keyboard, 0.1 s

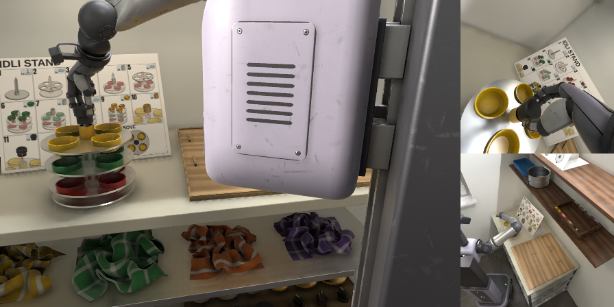R -305 196 776, 1 100 -1, -68 1 74, 31, tips 12 17 104, 22 61 105, 5 61 105, -8 34 51. Base. Camera 384, 0 35 94, 100 0 0

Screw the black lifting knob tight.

> w1 e12 x15 ring 0 0 -2
